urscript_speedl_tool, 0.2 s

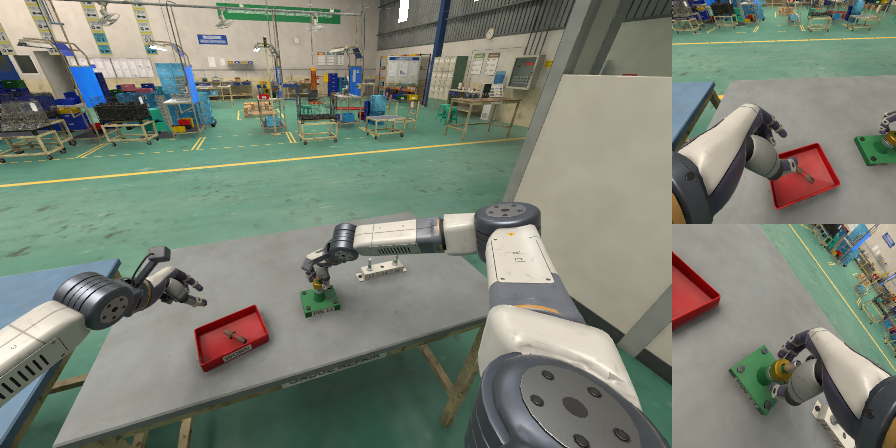R -52 553 577, 1 100 0, -64 1 76, 42, tips 15 18 124, 24 75 125, 6 75 125, -10 40 66, -22 39 59. L -321 457 437, 48 82 31, 53 1 -85, 22, tips 15 -21 124, 15 -73 126, 6 -43 74, -10 -40 66, -22 -39 60. Base. Camera 645, 0 52 86, 100 0 0

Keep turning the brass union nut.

speedl(in_tool([-0.002, -0.002, -0.001, 0.00, 0.00, -1.13]), a=5) # right
rq_move(143) # right
set_thumb([0.000, 0.000, 0.000]) # right
set_index([0.000, 0.000, 0.000]) # right
set_middle([0.000, 0.000, 0.000]) # right
set_ring([0.000, 0.000, 0.000]) # right
set_little([0.000, 0.000, 0.000]) # right
speedl(in_tool([0.000, 0.000, 0.000, 0.00, 0.00, 0.00]), a=5) # left
rq_move(197) # left
set_thumb([0.000, 0.000, 0.000]) # left
set_index([0.000, 0.000, 0.000]) # left
set_middle([0.000, 0.000, 0.000]) # left
set_ring([0.000, 0.000, 0.000]) # left
set_little([0.000, 0.000, 0.000]) # left
set_base([0.000, 0.000, 0.00])
